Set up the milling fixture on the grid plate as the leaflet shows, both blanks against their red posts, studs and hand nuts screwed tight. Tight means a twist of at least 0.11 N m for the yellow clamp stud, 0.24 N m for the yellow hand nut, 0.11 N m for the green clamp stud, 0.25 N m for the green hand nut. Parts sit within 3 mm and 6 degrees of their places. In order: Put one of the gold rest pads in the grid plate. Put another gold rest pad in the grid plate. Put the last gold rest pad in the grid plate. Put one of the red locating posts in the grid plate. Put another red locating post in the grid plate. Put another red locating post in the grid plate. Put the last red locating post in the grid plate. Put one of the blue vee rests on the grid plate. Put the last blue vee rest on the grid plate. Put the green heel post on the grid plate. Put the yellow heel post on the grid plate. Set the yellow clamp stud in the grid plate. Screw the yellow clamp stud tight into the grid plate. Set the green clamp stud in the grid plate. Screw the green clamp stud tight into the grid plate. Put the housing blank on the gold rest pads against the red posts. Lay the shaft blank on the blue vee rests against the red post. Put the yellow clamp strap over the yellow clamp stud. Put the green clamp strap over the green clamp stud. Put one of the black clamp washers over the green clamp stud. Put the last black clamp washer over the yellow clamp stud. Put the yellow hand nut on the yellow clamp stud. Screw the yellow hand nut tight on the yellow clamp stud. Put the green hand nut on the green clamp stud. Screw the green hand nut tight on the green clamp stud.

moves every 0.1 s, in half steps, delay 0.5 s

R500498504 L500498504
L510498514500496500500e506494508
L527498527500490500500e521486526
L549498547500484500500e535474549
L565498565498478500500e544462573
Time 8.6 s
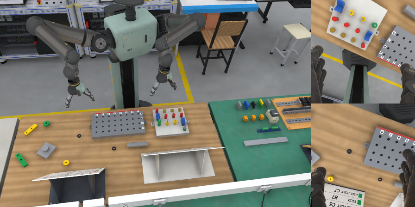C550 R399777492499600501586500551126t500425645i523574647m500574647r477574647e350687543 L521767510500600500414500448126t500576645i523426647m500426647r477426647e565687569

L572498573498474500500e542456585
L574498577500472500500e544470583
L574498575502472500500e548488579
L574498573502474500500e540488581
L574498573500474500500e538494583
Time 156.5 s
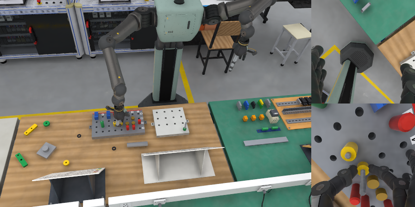C550 R456828490500600501529499596015t500483644i523578645m500515646r477578645e438718551 L637753561500600500442500419126t500576645i523426647m500426647r477426647e677675622

Rt500499500m500500501
Rm500500499
Rt500499499m500500499
Rm500500499
Rt500497500m500502500
Rt500494500i500509495m500506500r500509495
Ri500514492m500506500r500514492
Rt500497501i500514492r500516490
Ri500513492m500502501r500513492
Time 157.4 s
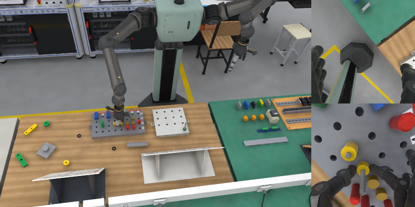C550 R456828490500600500529499596019t500480644i523578645m500517646r477578645e437718551 L637753561500600500442500419126t500576645i523426647m500426647r477426647e677675622

Ri500510493r500510493
R500496502i500509493r500508494
Rm500499500
R500494504
R500482504r500501499
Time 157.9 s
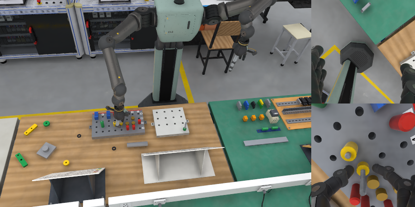C550 R456828490500600500529499596031t500475645i523591638m500524646r477592637e437718551 L637753561500600500442500419126t500576645i523426647m500426647r477426647e677675622

R500470502t500503500m500497500
R502466500t500503499m500495499
R502470502t500508497i500498502m500488496r500499501
R502472502t500503500i500500499m500497500r500501499
R500478502t500501500m500499500
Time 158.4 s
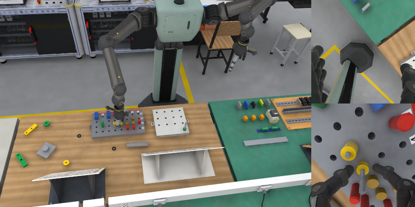C550 R456827491500600501529499596031t500475645i523602630m500524647r477602629e437718552 L637753561500600500442500419126t500576645i523426647m500426647r477426647e677675622

R500486502t500507498i500499500m500489496r500499500
Rt500500501i500503497m500500501r500502498
Rt500501500i500504496m500499500
Rt500507498i500503498m500491497r500502498
R500498502500490500500t500500501i500505496m500503502r500504497
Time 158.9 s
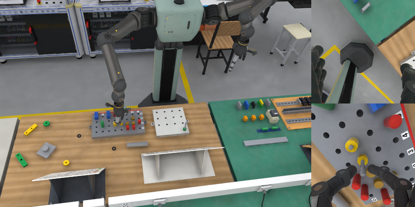C550 R456819490500600500529500596018t500480644i523601631m500516645r477601631e435714553 L637753561500600500442500419126t500576645i523426647m500426647r477426647e677675622

R500498502500452500500t500500501i500504496m500502501e506504496
R498498500500414500500m500507503
R498500502500398500500t500499501i500502498m500503501r500504496e506504496
R500498500500394500500i500504496r500503497
R498498502500396500500i500504496e506502496
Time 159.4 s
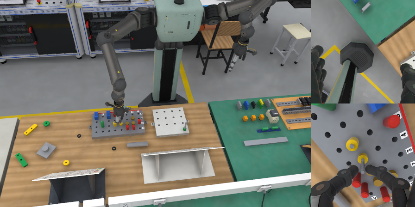C550 R456819491500600501528499596007t500485643i523599633m500509644r477598633e435713553 L637753561500600500442500419126t500576645i523426647m500426647r477426647e677675622

R500496502498396500500r500502498e500504500
R500498504500396500500
R500498502500394500500t500502500i500504497m500498500e504504496
R500496500500396500500t500505500m500495500
R498500502500404500500t500505500
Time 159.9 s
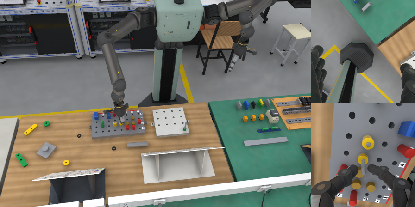C550 R456819490500600501447499585015t500483645i523599632m500515647r477600631e436713552 L637753561500600500442500419126t500576645i523426647m500426647r477426647e677674622

R500498502500444500500t500505500m500495500
Rt500505500m500495500
R500498502500498500500t500505500m500495500
R500498502t500506497i500499501m500490495r500502498
Rt500515492i500496504m500476486r500499500
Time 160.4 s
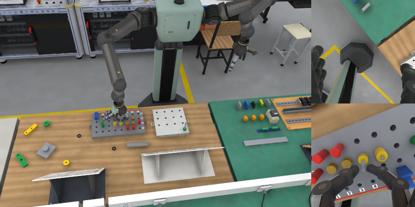C550 R456819490500600501400500495008t500486645i523602630m500512647r477600632e436712552 L637753561500600500442500419126t500576645i523426647m500426647r477426647e677675622

R500498502500512500500t500523486i500494505m500465476r500497503
R500498502498552500500t500524486i500493506m500465476r500495504
R500498504498590500500t500524486i500492506m500464476r500495503
R500496504500606500500i500495504r500495504
R500496504500610500500i500496503r500495504
R500498504500608500500i500496503r500494504
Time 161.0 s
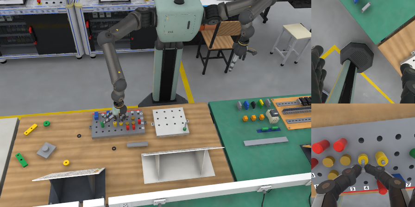C550 R456819490500600501401500487002t500489645i523602630m500509646r477598633e437711552 L637753561500600500442500419126t500576645i523426647m500426647r477426647e677675622

R502498504500610500500i500498501r500498502e502516500
R502496504500610500500
R502498502500610500500
R500498502500610500500i500502499r500501499
R502498504498610500500r500498501
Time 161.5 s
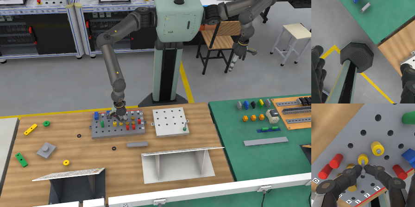C550 R456819490500600501420499560001t500490644i523591638m500508646r477591639e435716553 L637753561500600500442500419126t500576645i523426647m500426647r477426647e677675622

R502498502498610500500e500510502
R502498502500612500500r500496502e508496494
R502498502500610500500
R502496502500610500500e504502498
R500498502500610500500r500497502
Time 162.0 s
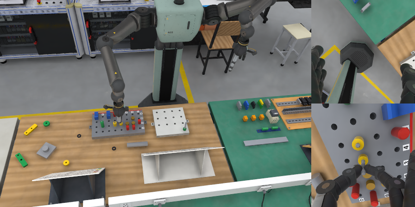C550 R456819490500600501512499599001t500490644i523585642m500508646r477588640e434721554 L637753561500600500442500419126t500576645i523426647m500426647r477426647e677675622

R500498502500610500500e504502498
R500498502500610500500e506496494
R500498500500608502500r500500499
R500498500500612502500e508500496
R500498502500610500500r500500499
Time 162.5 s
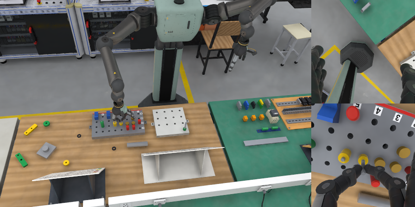C550 R456819490500600501591499540001t500490644i523588641m500508646r477584643e433722555 L637753561500600500442500419126t500576645i523426647m500426647r477426647e677675622

R500498502500608500500r500496501e504502498
R498498502500610500500e504502496
R498498502500610502500e506498498
R498498502500610502500t500517491m500473485r500500501e506500498
R498498502500610500500t500505498m500492497r500501500
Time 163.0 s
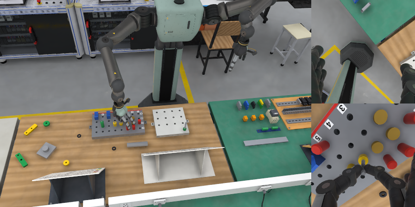C550 R456819490500600501581500441001t500490644i523588641m500508646r477581644e433722554 L637753561500600500442500419126t500576645i523426647m500426647r477426647e677675622

R498498502500600500500t500499500m500500501
R498498504500560500500m500501500
R500500504500520500500t500500499
Rt500500499m500500499
Rt500497499i500501499m500503499r500502499
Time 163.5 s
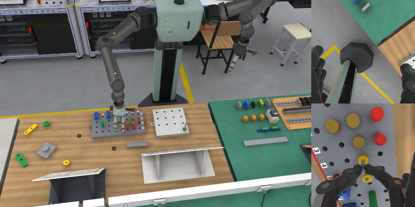C550 R456819490500600501491501400001t500490644i523588641m500509646r477578645e433722554 L637753561500600500442500419126t500576645i523426647m500426647r477426647e677675622

R500498502t500495500i500506496m500505499r500510495
Rt500494501m500505500r500516491
R500498502500490500500t500497501i500512491r500516490e508492492
R500498502500450500500i500508493m500501501r500513491
R502496502500410500500i500504496r500509493
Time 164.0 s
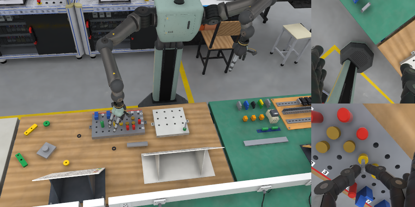C550 R456819490500600501446501416006t500487644i523588640m500511647r477579644e433724555 L637753561500600500442500419126t500576645i523426647m500426647r477426647e677675622

R502496502500392500500i500505495
R500498502498390500500i500505496r500502498
R498498502500390500500r500503497e508484494
R498498502500390500500
R500496502500390500500
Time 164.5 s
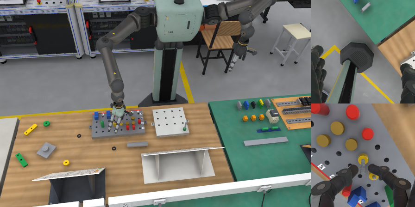C550 R456819490500600501469501405016t500483645i523597634m500516647r477599633e433723554 L637753561500600500442500419126t500576645i523426647m500426647r477426647e677675622

R500496502500392500500e510482492
R500498502500390500500
R502498500500388498500
R500500502500390500500e512482492
R500498502500392500500e506488492
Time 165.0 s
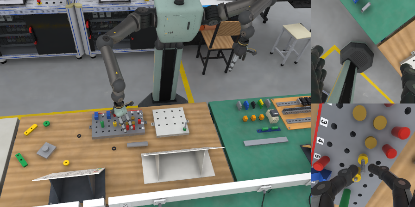C550 R456819490500600501567500426016t500483645i523602629m500516647r477600631e434719554 L637753561500600500442500419126t500576645i523426647m500426647r477426647e676675623

R500498504500390500500
R500498504500390500500e504498496
R500498502500390500500e504502496
R498498502500390500500e502508498
R500498500500392500500
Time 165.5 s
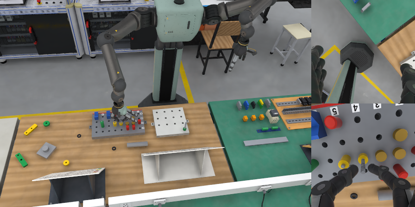C550 R456819490500600501598500520016t500483645i523602629m500516647r477600631e435714553 L637753561500600500442500419126t500576645i523426647m500426647r477426647e677675622

R500498502500392500500e504500496
R500498502500392500500e502502496
R500500504500392500500
R500498502500392500500e502502496
R500496502500392498500
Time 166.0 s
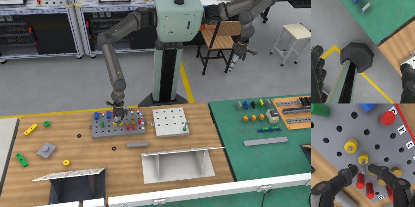C550 R456819490500600501532499595016t500483645i523602629m500516647r477600631e436713553 L637753561500600500442500419126t500576645i523426647m500426647r477426647e677675622

R500498502500392498500e502504498
R502498502498390500500t500502500m500497500r500502498
R500500504500390500500t500505500m500494500e504502496
R500496502500400500500t500505500
R500498502500442500500t500505500m500494500r500503497
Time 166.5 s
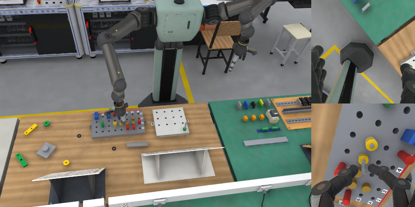C550 R456819490500600501435499576016t500483645i523602629m500516647r477600631e436713552 L637753561500600500442500419126t500576645i523426647m500426647r477426647e677674622

Rt500505500m500494500
R500498502500498500500t500505500m500499499
Rt500505498m500490496r500503497
Rt500514493i500496504m500476487r500500499
R500498502500512500500t500522487i500494505m500464477r500497502
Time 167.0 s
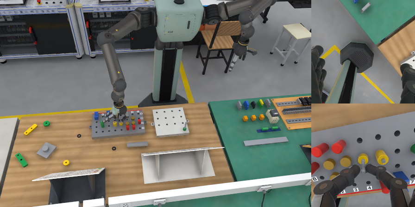C550 R456819490500600501400500490007t500487645i523602629m500511647r477599632e436712552 L637753561500600500442500419126t500576645i523426647m500426647r477426647e677674622

R500498502500550500500t500524485i500494505m500462474r500495504
R500498502498590500500t500524486i500494505r500496503
R500498502498606500500i500494505r500497502
R500498502500610500500i500493505
R500498502500612500500
R500498504500608500500r500501499
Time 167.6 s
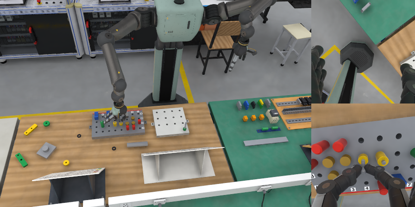C550 R456819490500600501400500490001t500490645i523599632m500509647r477596635e436712552 L637753561500600500442500419126t500576645i523426647m500426647r477426647e677675622

R500498504500608500500i500497502
R500498504500610500500i500496502
R500498504500608500500
R500498504500608500500e502514500
R500498502500608500500i500496502e506502494
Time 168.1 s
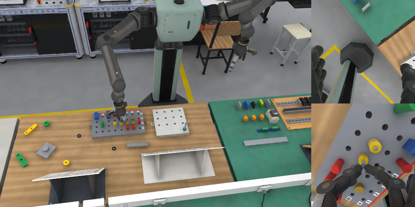C550 R456819490500600501435499576001t500490644i523590639m500509647r477587641e434718553 L637753561500600500442500419126t500576645i523426647m500426647r477426647e677674622

R502498502500610500500
R502498502500612502500e506502500
R500498502500608502500i500497501e506496498
R500498502500610500500e504500498
R500498502498610500500i500497501e502500498
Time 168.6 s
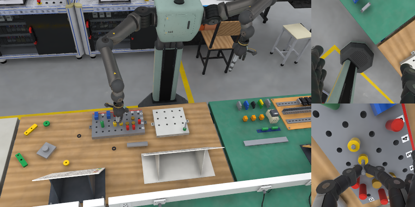C550 R456819490500600501532499595001t500490644i523585642m500509647r477584643e433722554 L637753561500600500442500419126t500576645i523426647m500426647r477426647e677675622

R500498502500608502500
R500498502500608502500e508500494
R500498502500610500500
R500498502500610500500e504498500
R500498502500610500500
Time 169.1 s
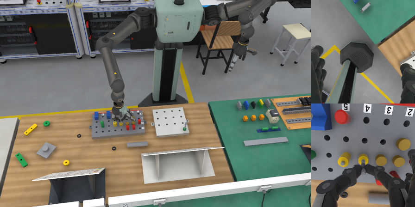C550 R456819490500600501598499520001t500490644i523580644m500509647r477584643e433722554 L637753561500600500442500419126t500576645i523426647m500426647r477426647e676675622

R500498502500610502500e506504498
R500498502500610502500e508498494
R500498502500610500500t500517491m500472484r500503498
R500498502500608500500t500505498m500491497r500501499
R498498502500600500500t500499500m500500501r500501500e504510498
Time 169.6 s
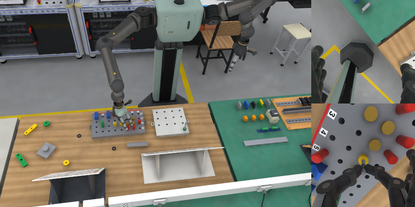C550 R456819490501600501567500426001t500490644i523579645m500509647r477584643e433722554 L637753561500600500442500419126t500576645i523426647m500426647r477426647e677675622

R498498504500560500500m500501500
R500500504t500500499r500502499
Rt500500499m500500499
Rt500497500i500504498m500503499r500504498
R500498502t500494500i500512494m500506499r500509494
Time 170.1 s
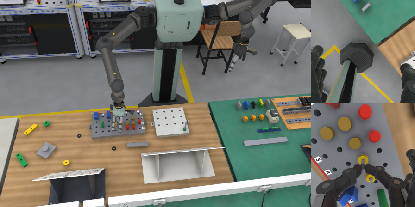C550 R456819490500600501470501405002t500490645i523579645m500509647r477584643e433724555 L637753561500600500442500419126t500576645i523426647m500426647r477426647e677675622

Rt500494500i500514492m500506499r500510493
Rt500497500i500513491m500503500r500513490
R500498502500490500500i500512491r500509493
R500498502500450500500i500509493r500507494
R502498502500410500500m500499500r500506494e510478492
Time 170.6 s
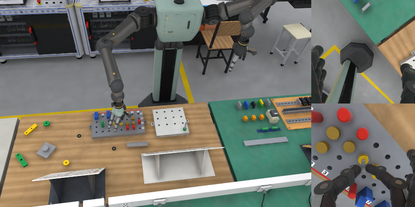C550 R456819490500600501446501416008t500487645i523581644m500512647r477586642e433724555 L637753561500600500442500419126t500576645i523426647m500426647r477426647e677674622

R502496502498394500500i500504497r500504496
R500496502498390500500e506476492
R498498502500390500500
R500498500500388500500
R500498502500390500500r500506494
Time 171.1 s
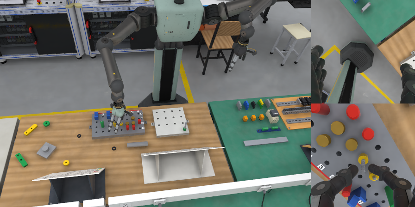C550 R456819490501600501470501405016t500483645i523599632m500516646r477598633e433724555 L637753561500600500442500419126t500576645i523426647m500426647r477426647e677674622

R500498502500390500500
R500498502500392500500
R500498502500392500500r500504496
R500498502500392500500
R500496502500390500500
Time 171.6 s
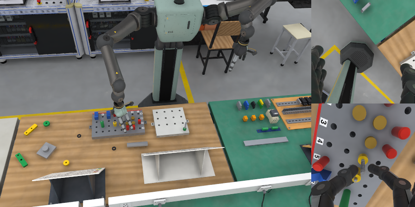C550 R456819490500600501567500426016t500483645i523603629m500516646r477598633e434718554 L637753561500600500442500419126t500576645i523426647m500426647r477426647e677675622

R500498502500390500500e504500496
R500498502500392500500
R498500504500392500500r500504496e502504498
R500496502500392500500
R500498502500390500500e504502496
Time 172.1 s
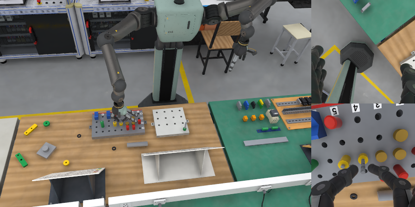C550 R456819490500600501598500520015t500483645i523603629m500516646r477599633e436714553 L637753561500600500442500419126t500576645i523426647m500426647r477426647e677675622

R502498500500390498500e502508496
R500500502500392500500r500504496
R498498502500392500500e504502496
R500496502498390500500
R500500504500388500500t500501500m500498500e502500496
